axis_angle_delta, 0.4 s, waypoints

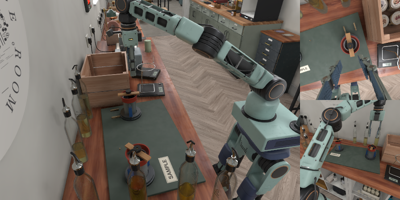R 595 -186 279, 0 -1 -100, 5 -100 1, 50. Base. Camera 629 699 691, -10 -83 -56, -99 15 -3

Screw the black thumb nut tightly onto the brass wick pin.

done
